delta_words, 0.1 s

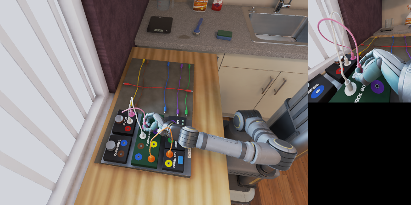R -52 664 395, -84 55 -1, -4 -4 100, 0, tips 15 29 90, 16 47 91, 5 32 71. Base. Camera 1623, 0 79 61, 100 1 0

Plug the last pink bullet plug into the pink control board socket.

R down 2 near 1 tipaway 0t501512494i503488493m500499504 B500500500
